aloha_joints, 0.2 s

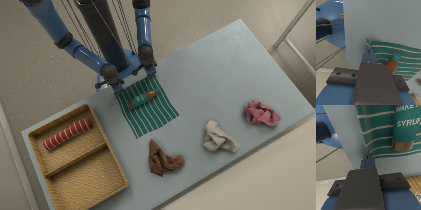R joints -23 -11 109 -1 -96 -67, 354 -102 45, 4 0 -100, 100 0 4, 2. L joints -24 -10 109 -1 -97 114, 355 98 48, 4 0 -100, 100 0 4, 2. Torso joints 759. Base. Camera 932 -107 1318, -29 12 -95, 49 87 -4
[-0.417, -0.180, 1.903, -0.017, -1.689, 1.985, 0.02, -0.404, -0.185, 1.900, -0.017, -1.681, -1.168, 0.02, 0.759, 0.000, 0.000, 0.000]

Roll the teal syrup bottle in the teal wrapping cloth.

[-0.417, -0.178, 1.950, -0.030, -1.705, 1.983, 0.05, -0.404, -0.183, 1.949, -0.033, -1.701, -1.162, 0.06, 0.759, 0.000, 0.000, 0.000]
